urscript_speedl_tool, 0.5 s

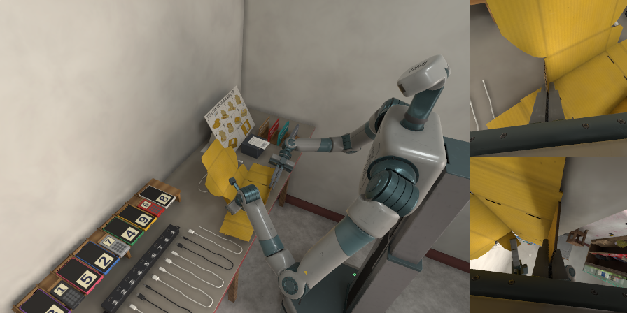R 210 1045 1013, -41 42 -81, 91 22 -34, 3. L 9 1028 867, -24 84 49, 69 -21 69, 2. Base. Camera 1096, 1 64 77, 100 -2 0

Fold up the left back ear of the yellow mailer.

speedl(in_tool([0.030, -0.085, 0.011, -0.15, 0.09, 0.64]), a=5) # right
rq_move(255) # right
speedl(in_tool([0.049, 0.000, 0.088, 0.32, 0.46, 0.02]), a=5) # left
rq_move(255) # left
set_base([0.000, 0.000, 0.000])
